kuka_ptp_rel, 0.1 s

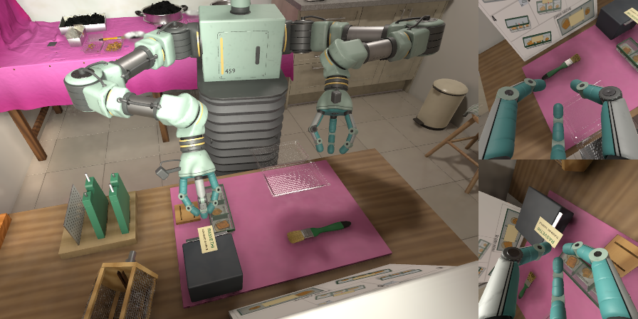R joints 89 40 -91 109 -149 87 42, 604 -158 118, 57 8 -82, -81 -11 -57, 20, tips 0 -21 145, 15 8 145, -14 8 145. L joints 108 53 -101 137 -146 86 -19, 499 187 200, 65 -15 -74, 1 -98 21, 46, tips 0 31 147, 27 -16 147, -27 -15 147. Torso joints 302. Base. Camera 1051 -126 688, -73 9 -67, 12 99 1

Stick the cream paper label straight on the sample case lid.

R: GRIP(26.3)
L: GRIP(46.3)
